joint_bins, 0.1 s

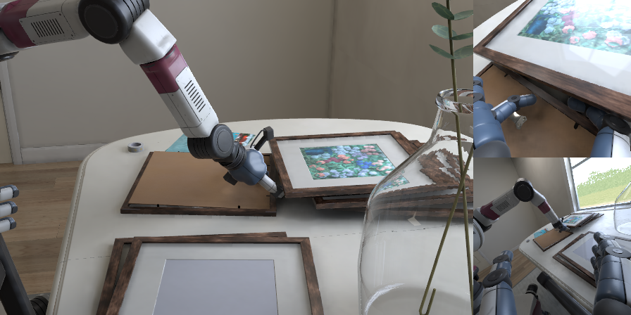R joints 142 14 -2 95 -110 89 136, 568 -107 1038, -7 99 -7, 97 5 -24, 126, tips 0 -75 145, 23 74 147, 0 74 147, -23 74 147. L joints 121 4 -24 90 83 25 53, 590 591 783, 18 76 -62, 87 -42 -26, 45, tips 0 32 129, 23 -102 129, 0 -30 130, -23 -100 132. Torso joints 144. Camera 1219 -435 1333, -54 75 -38, 81 58 -1

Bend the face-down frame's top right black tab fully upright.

128 128 128 128 128 128 128 255 128 128 128 128 128 128 128 128 128 128 128 128 126 129 128 125 129 128 127 91 128 128 128 128 128 128 128 128 128 128 128 128 128
